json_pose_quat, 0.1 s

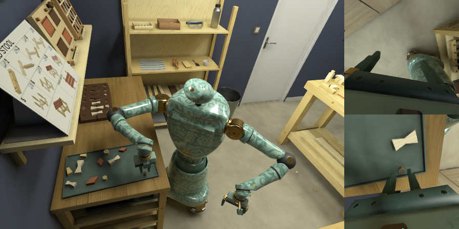R 489 -138 914, 0 0 -100, -68 73 0, 31. L 348 383 701, 0 0 -100, 0 -100 0, 110. Base. Camera 1039 207 1869, -71 -28 -64, -43 90 8
{"right": {"position": [0.489, -0.138, 0.914], "rotation": [0.000, 0.367, -0.930, 0.001], "gripper": 0.031}, "left": {"position": [0.348, 0.383, 0.701], "rotation": [0.000, -1.000, 0.000, 0.001], "gripper": 0.110}, "base": [0.000, 0.000, 0.000]}

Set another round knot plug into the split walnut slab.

{"right": {"position": [0.490, -0.138, 0.906]}}
